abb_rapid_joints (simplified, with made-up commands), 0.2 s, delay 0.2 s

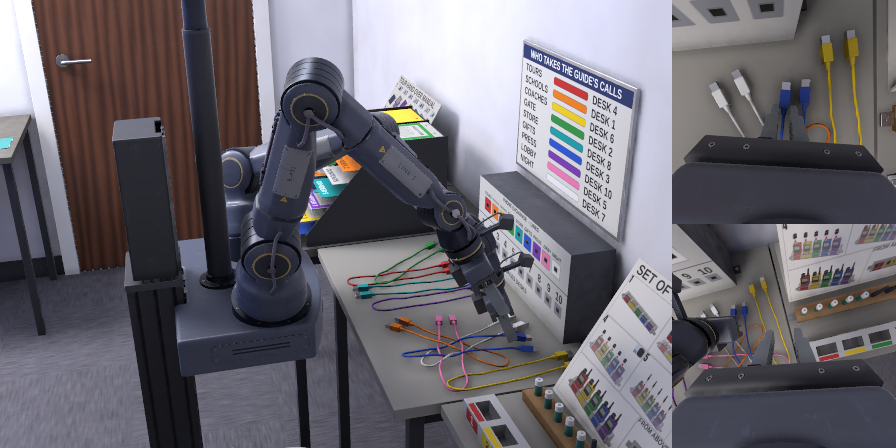R joints 8 12 -11 120 -42 15 25, 459 -346 192, 49 -8 -87, -17 -99 0, 28. L joints -41 82 -1 59 -40 39 58, 550 -207 30, 37 -7 -93, -19 -98 0, 14. Torso joints 531. Base. Camera -91 -1559 938, 18 90 -40, 98 -21 -3
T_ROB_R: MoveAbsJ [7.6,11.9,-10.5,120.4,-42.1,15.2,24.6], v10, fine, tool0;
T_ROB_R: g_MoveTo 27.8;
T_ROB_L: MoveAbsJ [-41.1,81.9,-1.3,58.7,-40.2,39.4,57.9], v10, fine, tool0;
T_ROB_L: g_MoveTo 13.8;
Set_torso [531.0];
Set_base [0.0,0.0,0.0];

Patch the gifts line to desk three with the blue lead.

T_ROB_L: MoveAbsJ [-43.2,70.3,-4.0,73.2,-41.3,35.7,61.0], v300, fine, tool0;
T_ROB_L: g_MoveTo 0.0;
Set_base [0.1,-0.1,0.0];
